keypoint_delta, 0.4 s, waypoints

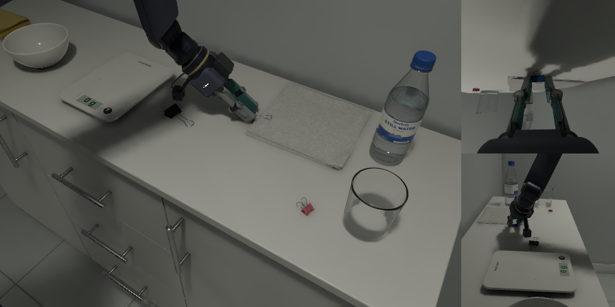R 31 509 623, 69 71 -12, 18 -1 98, 24. Camera 1329, -1 72 70, 100 1 0

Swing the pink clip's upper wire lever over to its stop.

R517472503470523498473523487
